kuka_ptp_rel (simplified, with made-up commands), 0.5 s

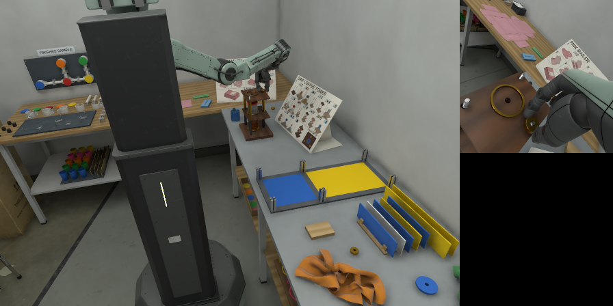R joints 65 53 48 37 -95 -79, 485 -561 261, 0 0 -100, 94 34 0, 1, tips 6 41 149, 36 68 151, 8 54 85, -13 50 74. Torso joints 726. Base. Camera -1051 -116 885, 83 -13 -54, -19 -98 -7

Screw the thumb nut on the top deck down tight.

PTP_REL {A1 0.00, A2 -0.02, A3 0.06, A4 0.00, A5 -0.02, A6 0.02}
GRIP(0.0)
SET_thumb({thumb_x -0.4, thumb_y -0.5, thumb_z -0.7})
SET_index({index_x -0.9, index_y 1.1, index_z -1.0})
